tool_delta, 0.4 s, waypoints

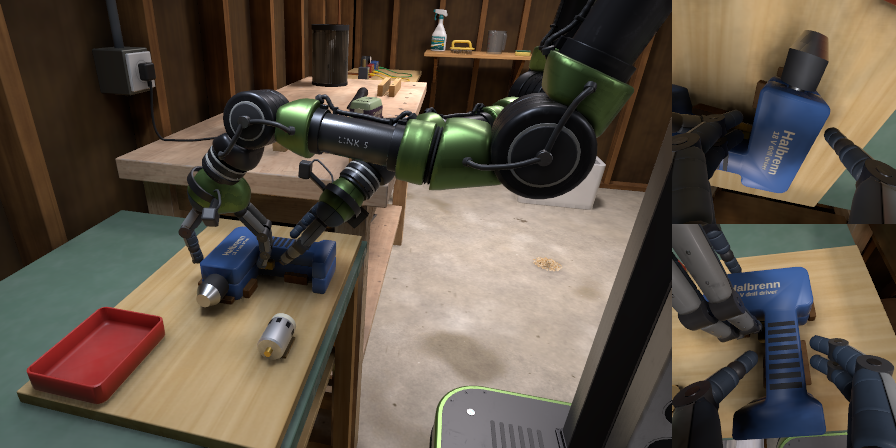R -62 350 638, -63 76 16, 24 0 97, 56, tips 0 -37 145, 12 36 147, -12 36 147. L -163 351 606, 3 99 10, -100 3 3, 88, tips 0 53 146, 12 -52 146, -12 -52 146. Base. Camera 1183, 1 44 90, 100 -2 0

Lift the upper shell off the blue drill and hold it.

R499500502501500501486t500509501i500490500m500491500 L500500505500500500501t500500500i500500500m500500500 B500500500
